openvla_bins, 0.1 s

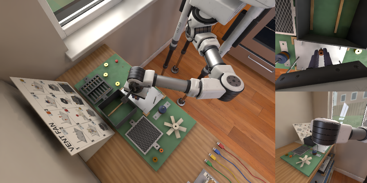R -9 29 801, -2 40 92, -91 -38 15, 16. Base. Camera 1625, 2 -40 -92

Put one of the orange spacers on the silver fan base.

128 129 131 128 128 128 0 128 128 128
